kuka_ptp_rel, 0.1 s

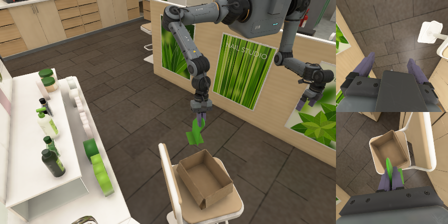R joints 50 95 -77 104 -44 -10 -71, 393 -575 232, 34 -7 -94, -21 -98 0, 9. L joints 7 -1 -18 100 3 -107 16, 449 121 161, 0 0 -100, 0 -100 0, 94. Torso joints 645. Base. Camera 965 -992 933, -68 28 -67, 38 92 0

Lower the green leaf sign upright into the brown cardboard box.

R: GRIP(0.0)
SET_base({forward 16.2, left 7.3, turn_left 0.05})
